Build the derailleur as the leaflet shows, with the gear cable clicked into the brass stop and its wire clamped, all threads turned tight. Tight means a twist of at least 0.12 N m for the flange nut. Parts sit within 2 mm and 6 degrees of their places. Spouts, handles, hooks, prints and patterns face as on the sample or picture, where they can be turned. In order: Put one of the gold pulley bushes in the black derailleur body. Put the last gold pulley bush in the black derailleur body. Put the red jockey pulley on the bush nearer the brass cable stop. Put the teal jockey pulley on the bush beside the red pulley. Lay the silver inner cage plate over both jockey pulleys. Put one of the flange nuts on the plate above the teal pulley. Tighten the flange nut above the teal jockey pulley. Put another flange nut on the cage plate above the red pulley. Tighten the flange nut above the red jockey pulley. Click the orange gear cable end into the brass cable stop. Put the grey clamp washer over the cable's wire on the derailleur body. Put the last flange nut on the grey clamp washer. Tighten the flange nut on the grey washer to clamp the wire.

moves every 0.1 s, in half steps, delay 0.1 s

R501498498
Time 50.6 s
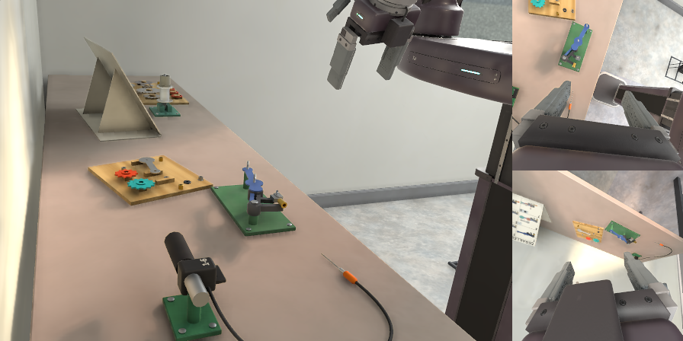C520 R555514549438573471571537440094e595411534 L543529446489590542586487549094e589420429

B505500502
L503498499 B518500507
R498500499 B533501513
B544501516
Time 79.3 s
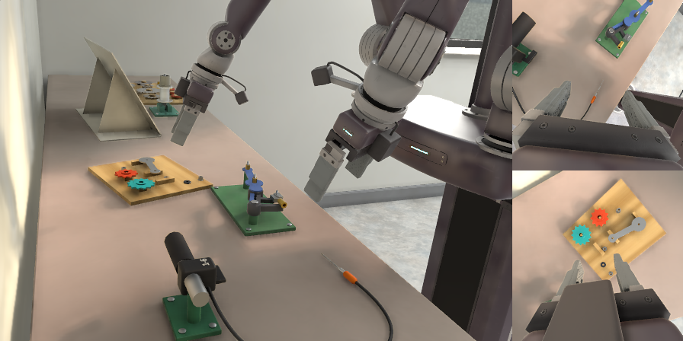C520 R457576500463593495486500599058e525471509 L532563416478590537569487572094e580454414

R405528500500504500500
R409536502
R424542502
R444544499499502502500
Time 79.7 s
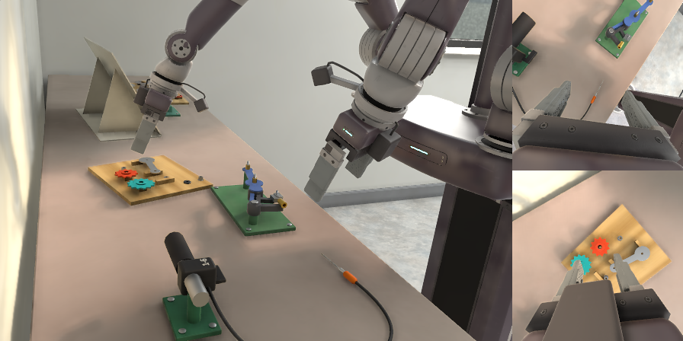C520 R438583501464593496488500599058e512484509 L532563416478590537569487572094e580453414

R468534498
R489520500
R500508500
R503504499
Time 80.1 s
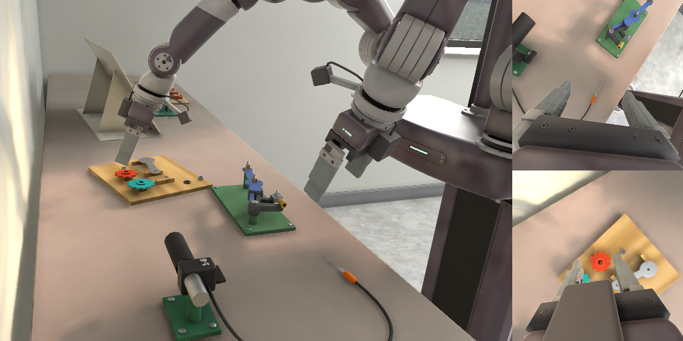C520 R434589501463593496489500599058e508490508 L532563417478590537569487572094e580453414

hold
R502500501
R502500501
hold
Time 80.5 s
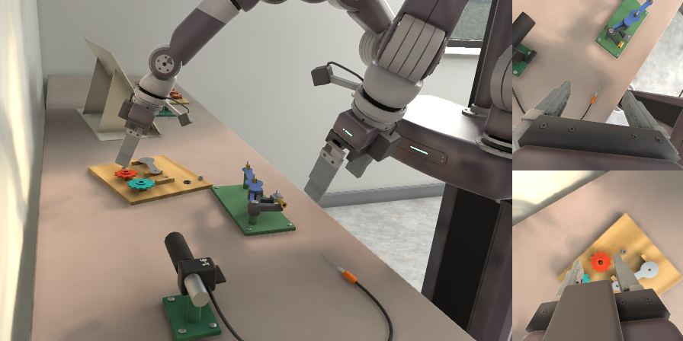C520 R434589501463593496489500599058e508491508 L532563417478590537569487572094e580453414

hold
hold
R501512503
R498528506
R499532504
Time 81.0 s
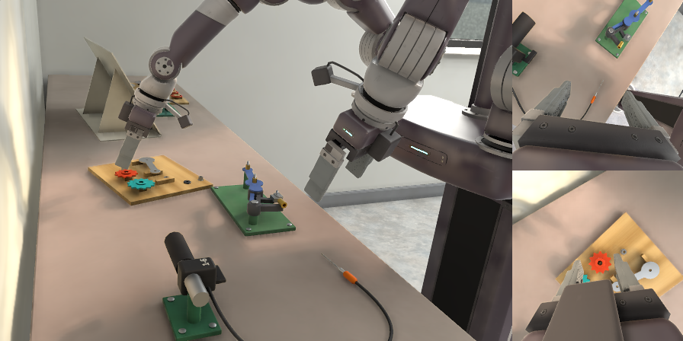C520 R433592501463593496489500599058e507493509 L532563416478590537569487572094e580453414

R501526503
R504516501
R504510501
R502504501
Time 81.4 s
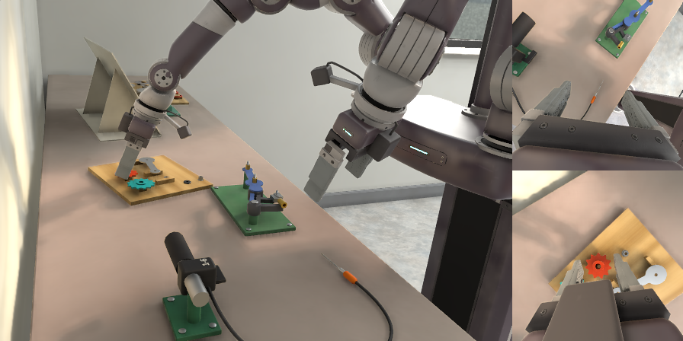C520 R433597501463593496489500599058e506496509 L532563417478590537569487572094e580453414

hold
hold
R503498499500500500460
R503498499500500500460
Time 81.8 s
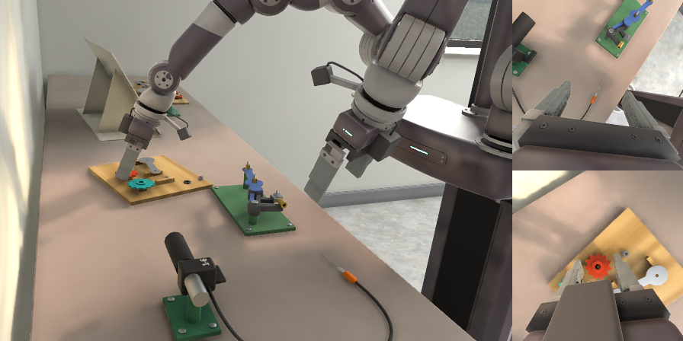C520 R433597501463593496489500599058e505496509 L532563417478590537569487572094e580453414

R502498501500500500460
R502498501500500500490
R502498501500500500490
R503498499500500500490
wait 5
R504480500
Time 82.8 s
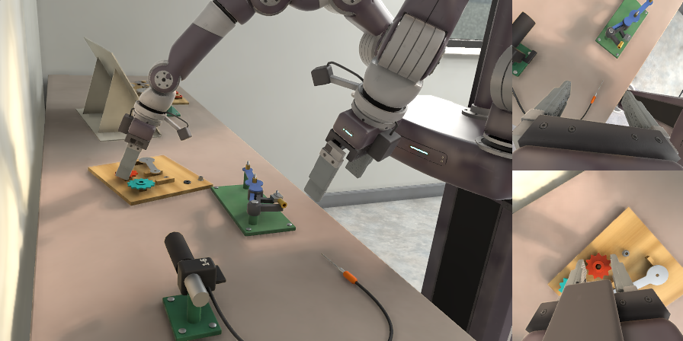C520 R433597501463593496489500599047e505496508 L532563417478590537569487572094e580453414

R512460498
R532436491500498500500
R556424484500496500500
R581428477500492500500
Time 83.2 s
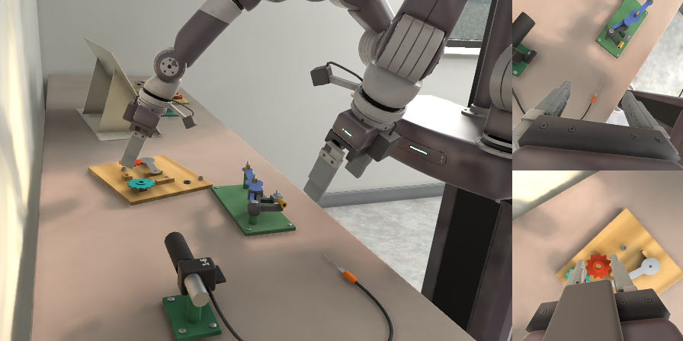C520 R439586500463593495488500599047e512485508 L532563417478590537569487571094e580453414

R595446474501490498500
R602460472501490498500
R605470469499488497500
R610478469499486497500
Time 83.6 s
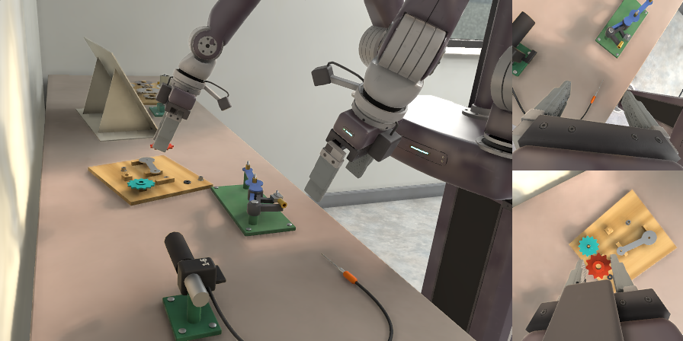C520 R459576494463592493480500598047e526471506 L532563416478590537569487571094e580454414

R610484469501486498500
R612492468501484498500
R612498468501482498500
R612504468501480498500
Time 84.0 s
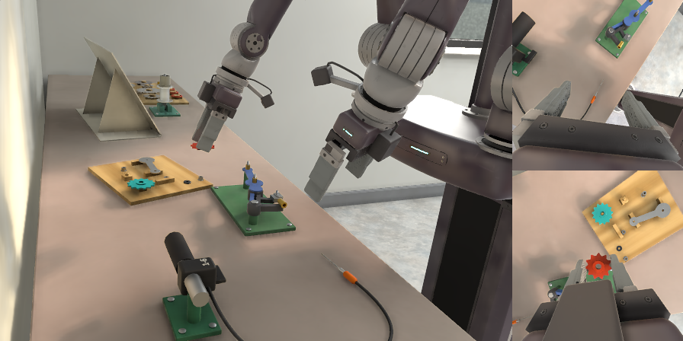C520 R482574487464593489469499595047e540463505 L532563416478590537569487571094e580454414

R610510467499478497500e536476486 Le502500501
R599518469501480498500
R582524473501482498500
R552524482501488498500
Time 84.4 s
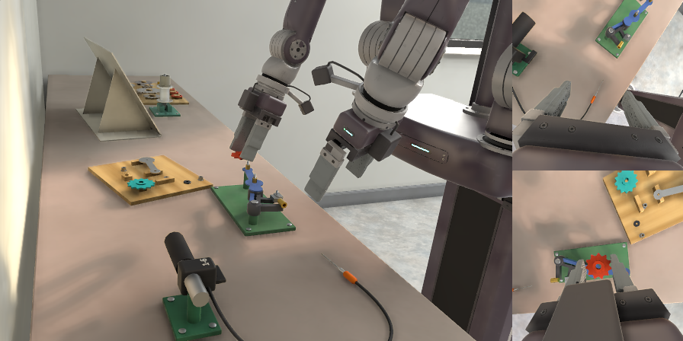C520 R501578482466593484456499590047e546461503 L532563416478590537569487571094e580454414

R526516489
R510510496
R503506499500498500500
R502502501
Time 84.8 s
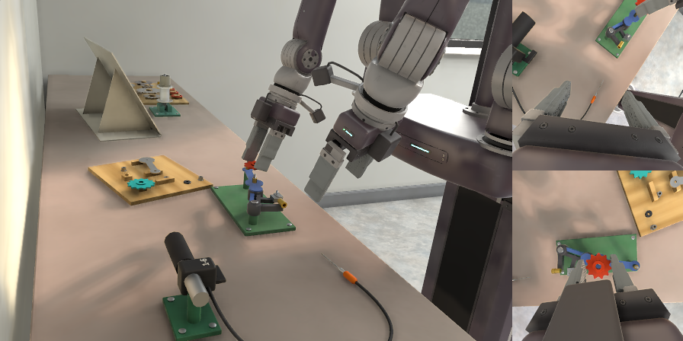C520 R504580480467593483454500589047e546462502 L532563416478590537569487572094e580454414

hold
hold
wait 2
R502510501
R501522503
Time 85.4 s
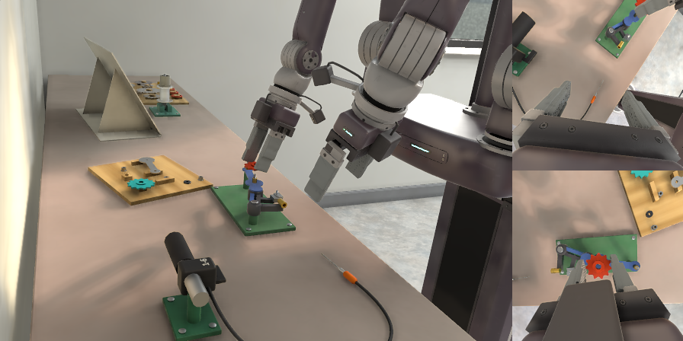C520 R504580480467593483453500589047e545463501 L532563416478590537569487572094e580454414

R501526503
R499520502
R500514500
R502510501
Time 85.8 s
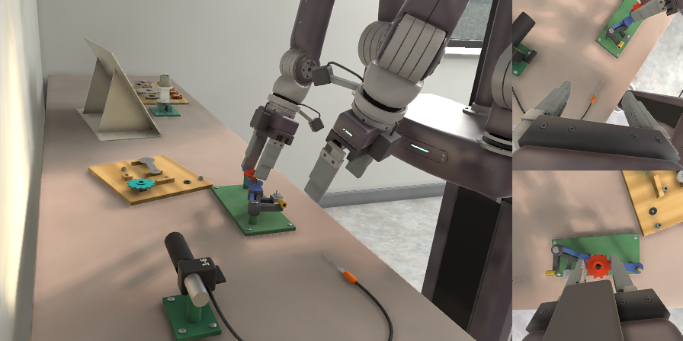C520 R504586480467593483453500589047e542466500 L532563416478590537569487572094e580454414

R502510501
R502512501
hold
hold
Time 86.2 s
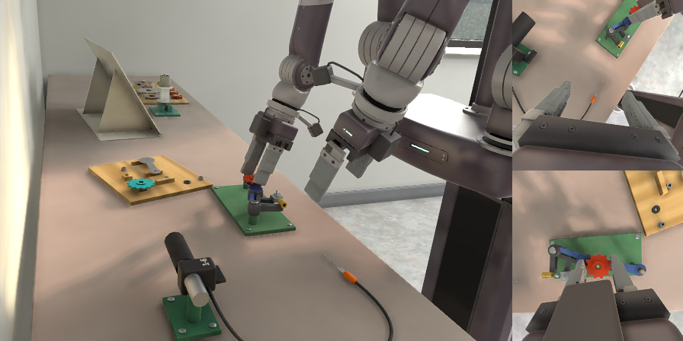C520 R504588480467593483453500589047e540468499 L532563416478590537569487572094e580454414

hold
R502500501500500500511
hold
hold
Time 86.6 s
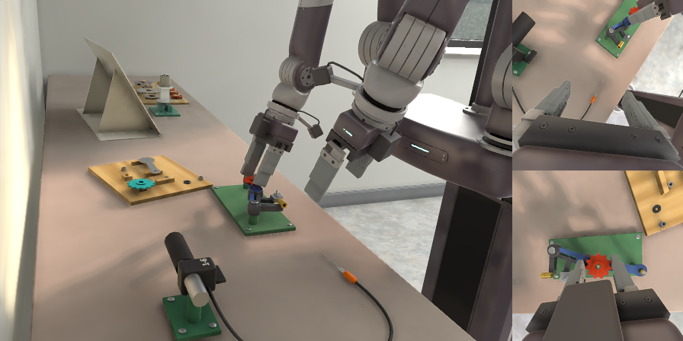C520 R504588480467593483453500589058e540468499 L532563416478590537569487572094e580454414

hold
R499488502
R497472501
R480452503500504500508
R450438506500510500500
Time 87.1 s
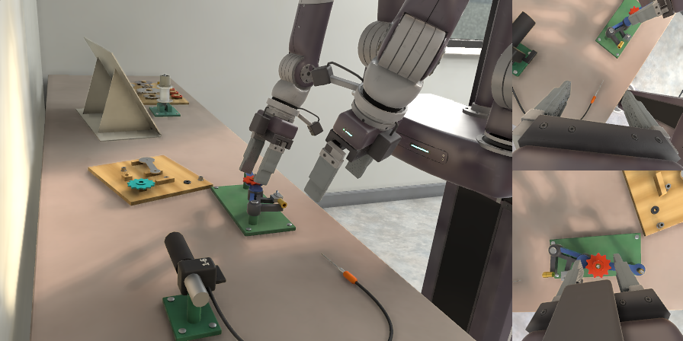C520 R504585480467593483454500589058e543464501 L532563416478590537569487571094e580454414

R423440510500514500500
R405460511500516500500
R393480513500516500500
R388496515499516502500
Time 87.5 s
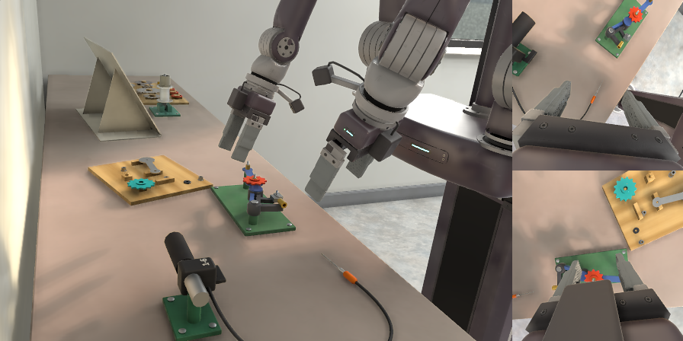C520 R487575482466593486463500593066e538462503 L532563416478590537569487572094e580454414

R390506516499516502500
R393514515499514502500
R395524514499510502500
R397534515501510503500
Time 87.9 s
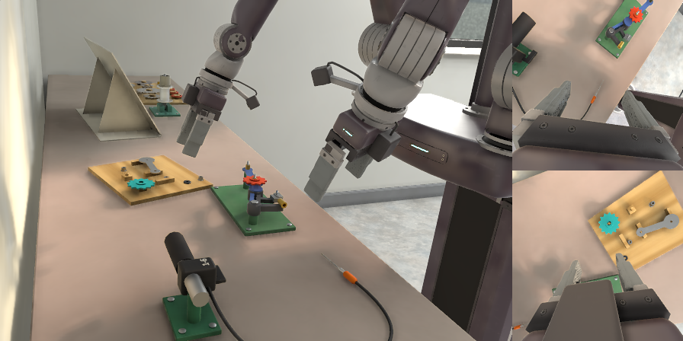C520 R464577485465593490473500596066e524471503 L532563416478590537569487572094e580454414

R409542513501508503500
R427548509499506502500
R453542505499504502500
R477530504
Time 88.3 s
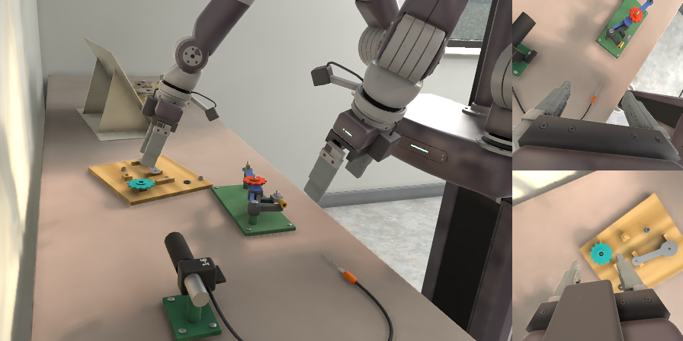C520 R446586487465593492477500597066e513483502 L532563416478590537569487572094e580454414

R495516502
R502506501
R502502501
hold
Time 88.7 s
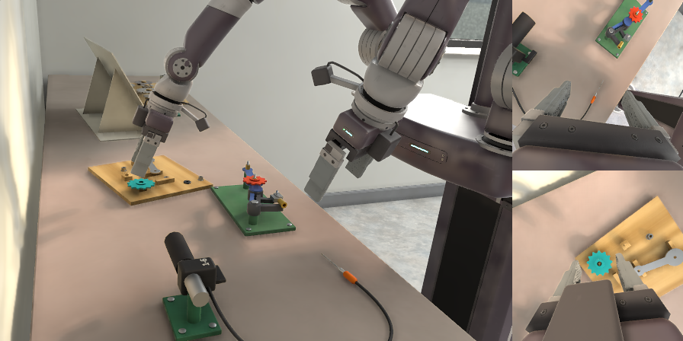C520 R444589488464593492478500598066e512485502 L532563417478590537569487572094e580454414

hold
R503500499
hold
hold
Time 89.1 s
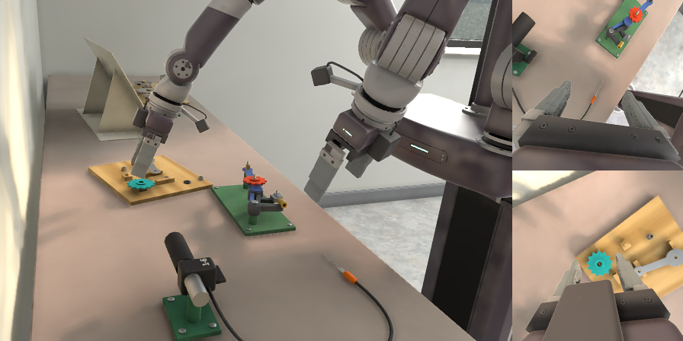C520 R444589487464593492478500598066e512485502 L532563416478590537569487572094e580454414

hold
R504512501
R504526501
R504532501
R504526501
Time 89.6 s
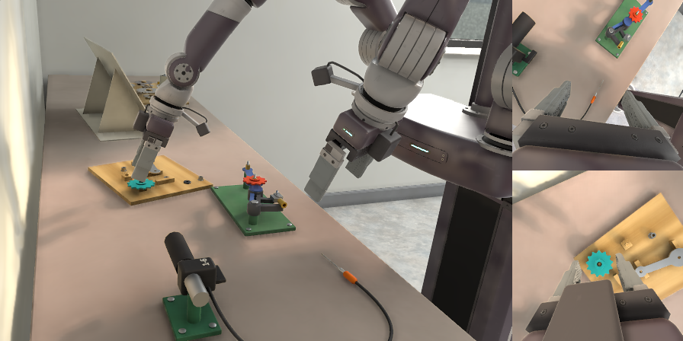C520 R444593487464593492478500598066e510488502 L532563416478590537569487572094e580454414

R502518501
R502510501
hold
R502500501
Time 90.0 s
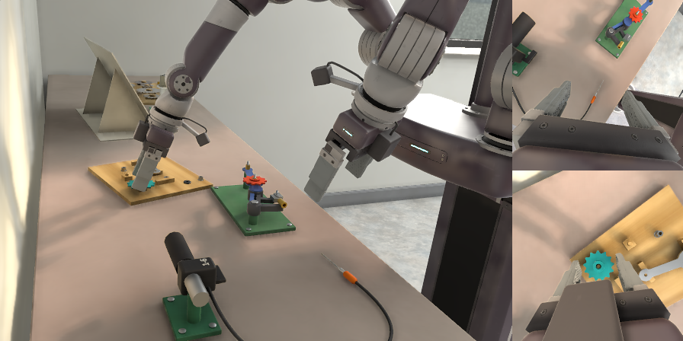C520 R444597488464593492478500598066e509491502 L532563416478590537569487572094e580454414

R502500501500500500460
R502500501500500500460
R502498501500500500460
R502498501500500500490
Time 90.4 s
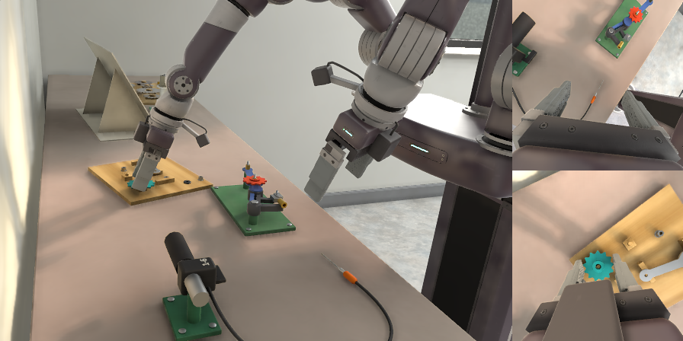C520 R444597488464593492478500598055e509491502 L532563416478590537569487572094e580454414

R502498501499500502490
R503498499499500502490
hold
hold
hold
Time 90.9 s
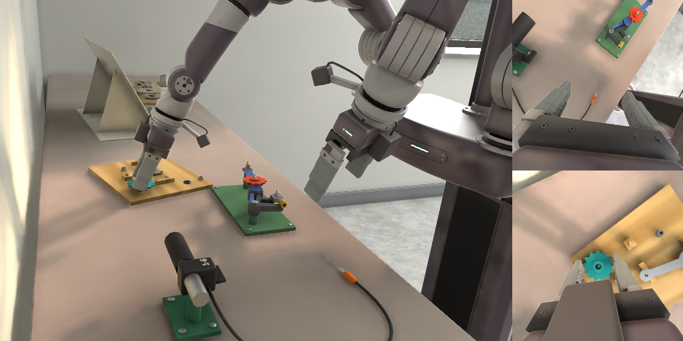C520 R444597487464593492478500598055e509491501 L532563416478590537569487572094e580454414

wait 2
R504480501
R507460503
R526436506
R548424511
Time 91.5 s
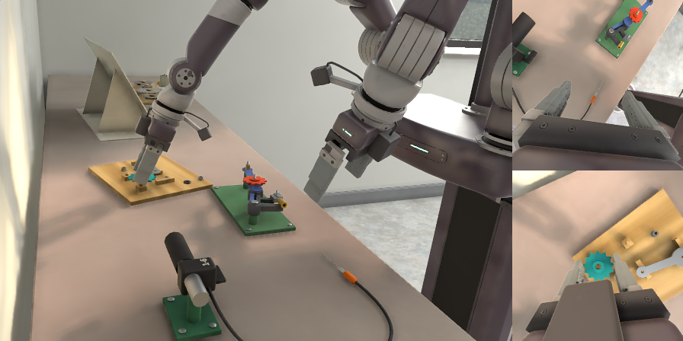C520 R446590488463593492478500598055e513484502 L532563416478590537569487571094e580454414

R569426517
R584440521
R596456524
R601470523
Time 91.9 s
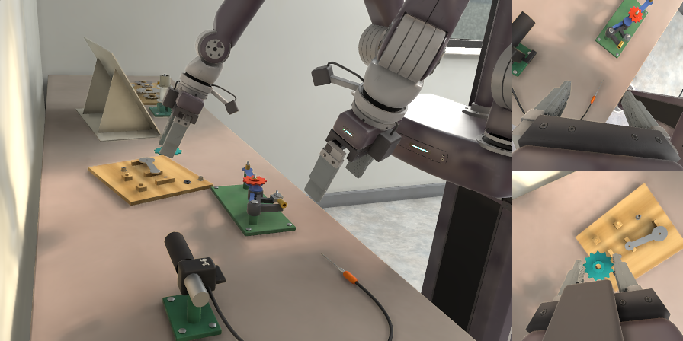C520 R463577492463592491478500598055e526469506 L532563417478590537569487571094e580454414

R604482525
R604490525
R604498525
R602508526501502498500
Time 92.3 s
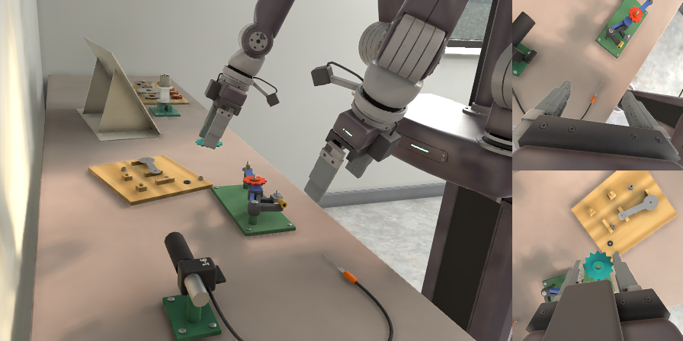C520 R484574496463592492478500598055e540461509 L532563416478590537569487571094e580454414

R594518525
R576524520501500498500
R547524512
R519518506
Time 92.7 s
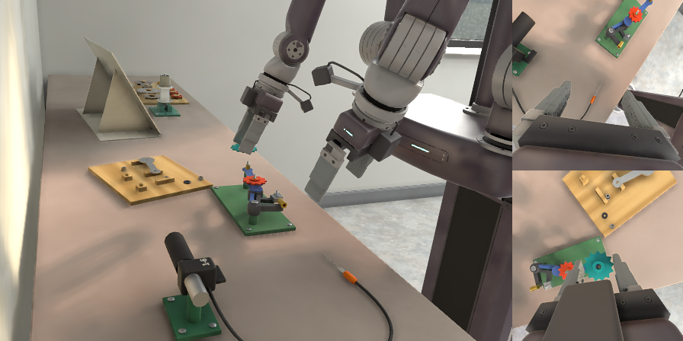C520 R500579500463593492479500598055e546461510 L532563417478590537569487571094e580454414

R506510500
R502504501
R502502501
hold
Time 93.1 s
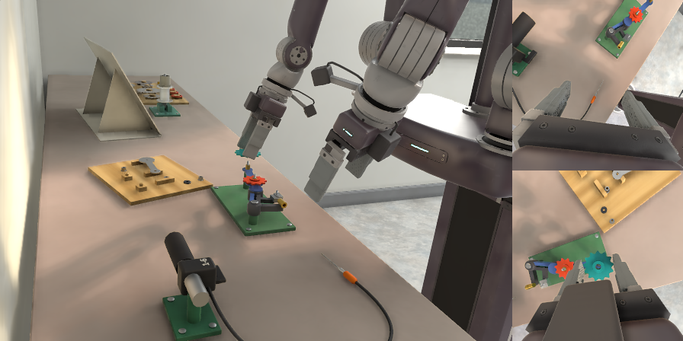C520 R500580500464593492479500598055e545462510 L532563416478590537569487572094e580454414

hold
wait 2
R503510499
R504522500
R504524500e471516492
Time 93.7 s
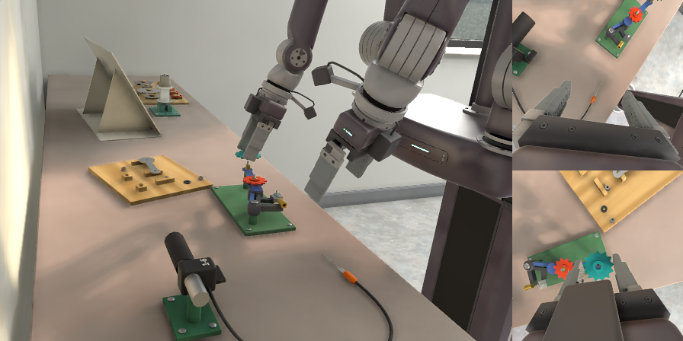C520 R501583500464593492478500598055e543464509 L532563416478590537569487572094e580454414

R503520499e469512492 Le498496499
R502516501
R502512501
R502510501
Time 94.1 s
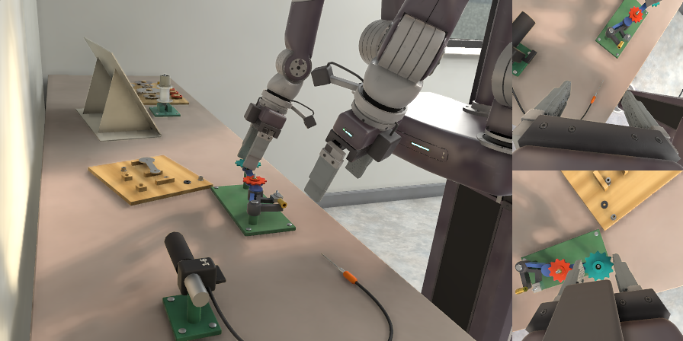C520 R501587500464593492478500598055e539466508 L532564416478590537569487572094e580453414

R502510501
R502508501
hold
hold
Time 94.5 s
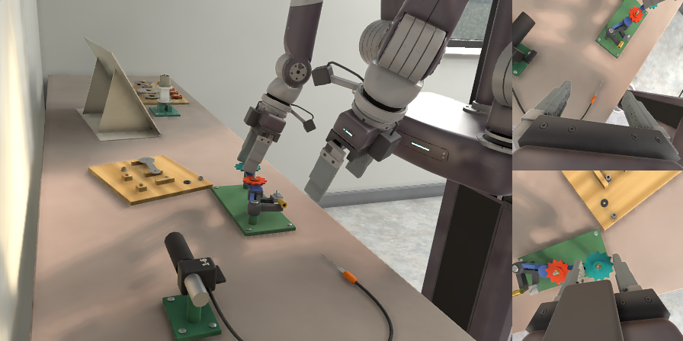C520 R501588500464593492478500598055e537467508 L532563416478590537569487572094e580453414

R502500501500500500511
hold
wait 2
R500496500
R497480501
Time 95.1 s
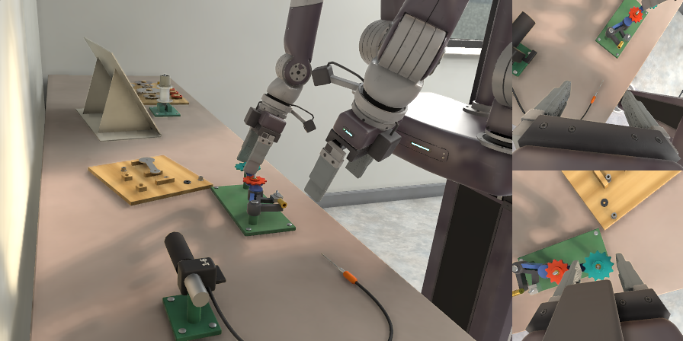C520 R501588500464593492478500598066e537467508 L532563416478590537569487572094e580453414

R492462503500504500460
R471444512497514497500
R448436518496524494500
R443452518493530491500
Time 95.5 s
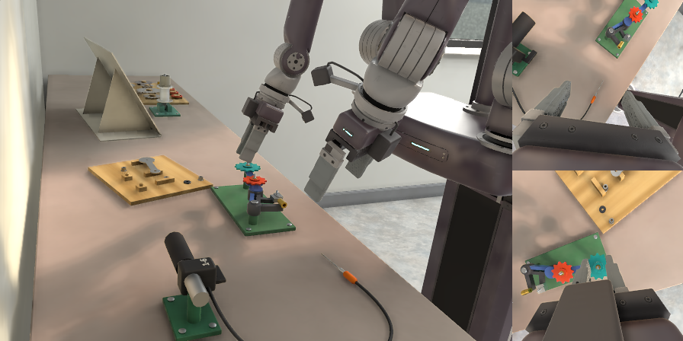C520 R496580502465593493485502599026e542461510 L532563416478590537569487571094e580453414

R451474515492532488500
R456486517494534489500
R453488520494538489500
R442492522491550485500
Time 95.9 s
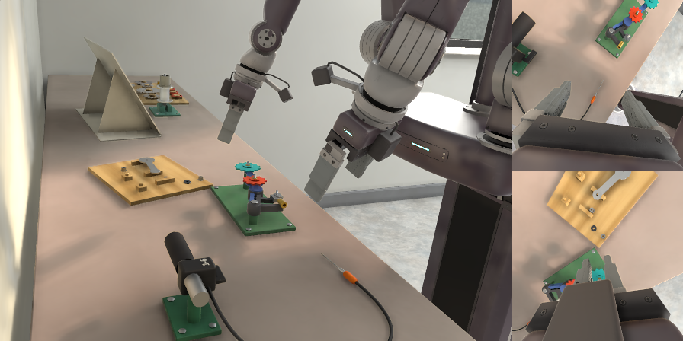C520 R486574505471596496510507599026e537460512 L532563416478590537569487572094e580453414

R432496524488560482500
R425500526489564480500
R422506527491566479500
R420512528493568480500
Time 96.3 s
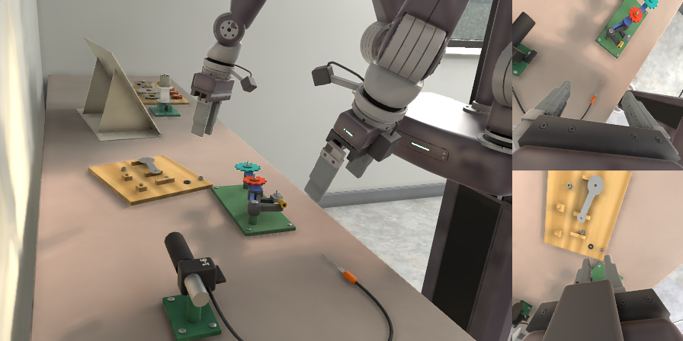C520 R471574510484599499552510585026e524466513 L532563417478590537569487572094e580453414

R416518526495566481500
R415526528496560483500
R418534527499550487500
R430542524500532494500
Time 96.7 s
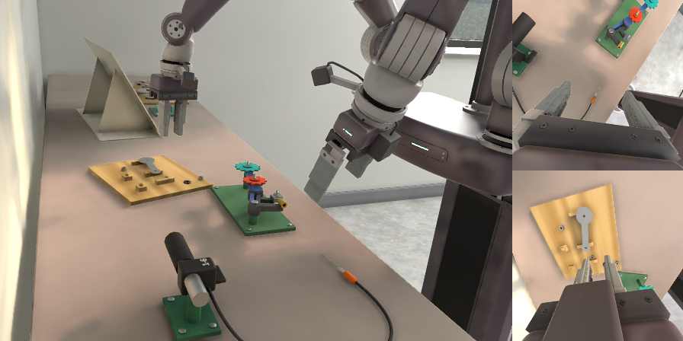C520 R453579516498600500585501552026e507482516 L532563417478590537569487572094e580453414

R448544518501514498500
R473532508499504502500
R490518503
R500508500
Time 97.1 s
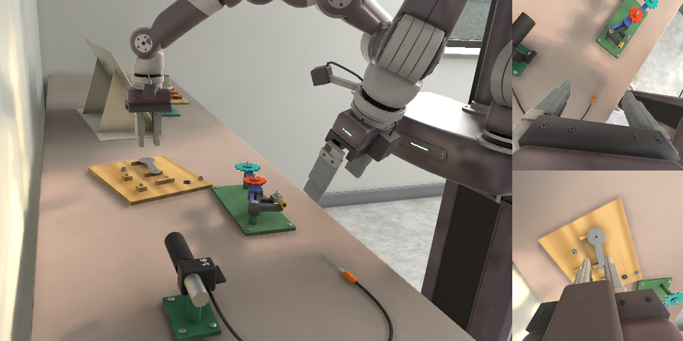C520 R443587520501600500591499542026e501493518 L532563417478590537569487572094e580453414

hold
R503500499
hold
hold
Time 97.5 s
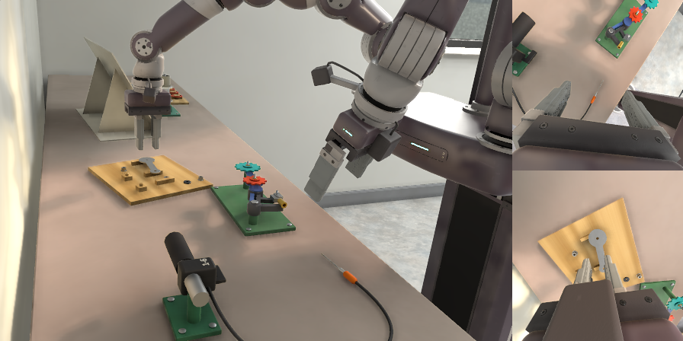C520 R443588520500600500590500543026e501493518 L532563417478590537569487572094e580453414

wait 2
R507520503
R511542504500498500500
R511548504
R506538502
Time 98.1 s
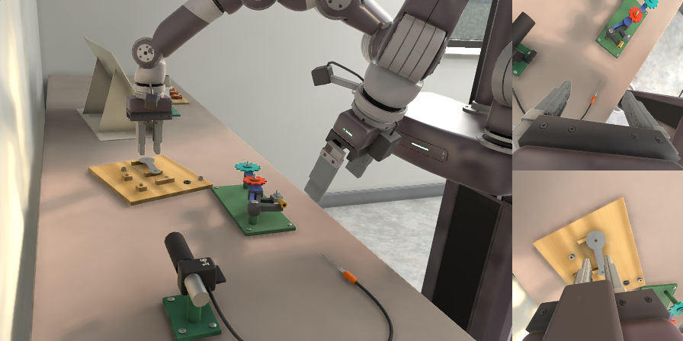C520 R444594520501600500590500544026e500497518 L532563417478590537569487572094e580453414

R503524499
R503512499
R503504499
hold
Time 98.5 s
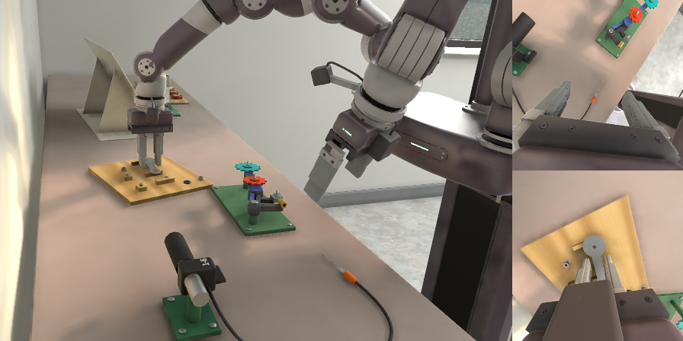C520 R445599520501600500590500544026e500499518 L532563417478590537569487572094e580453414

hold
R501498498502500501474
hold
R502498501500500500500
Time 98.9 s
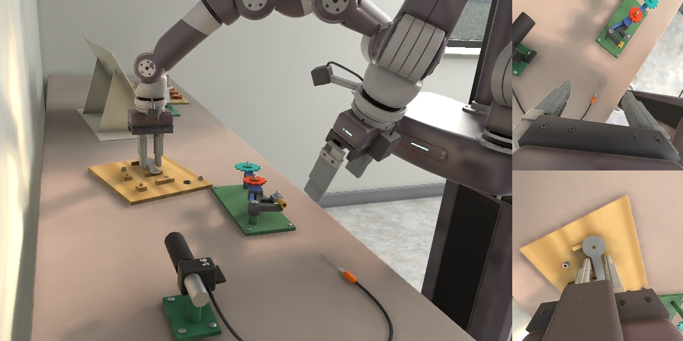C520 R444599520500600500590500544015e500499518 L532563417478590537569487572094e580453414

hold
hold
R503498499
hold
hold
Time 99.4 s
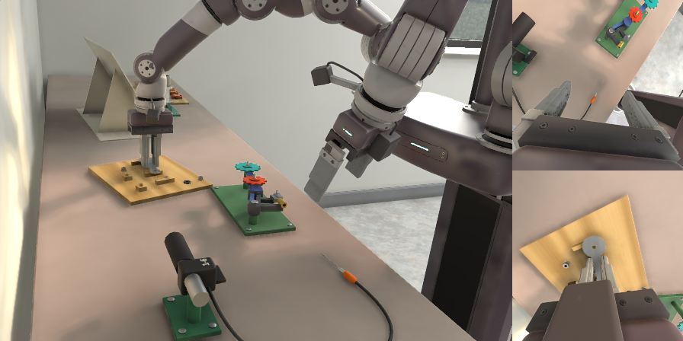C520 R444599520500600500590499544015e500499518 L532563417478590537569487572094e580453414

hold
R505478498
R510458496500496500500
R530434484500484500500
R550422473500466500500
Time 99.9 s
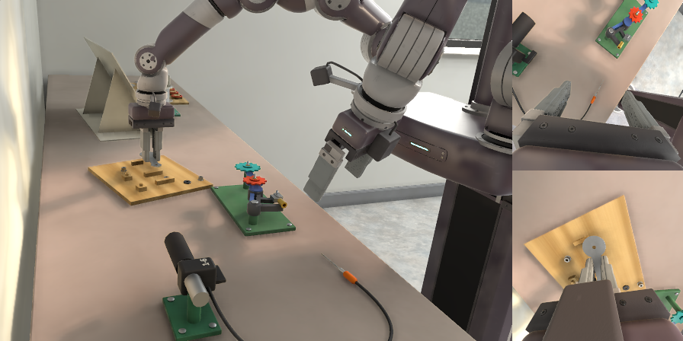C520 R447592519500600500588500548015e502492517 L532563417478590537569487572094e580453414

R561430466500442500500
R561450466501422498500
R556468469501412498500
R552476472501410498500
